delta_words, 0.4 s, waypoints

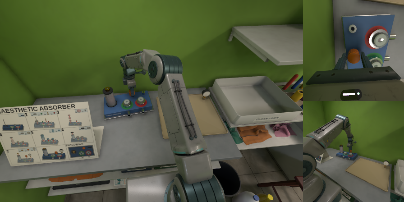R -130 636 675, -1 100 0, 28 0 -96, 45. Base. Camera 723, 0 73 68, 100 0 0

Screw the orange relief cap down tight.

R right 0 ccw 19 B500500500
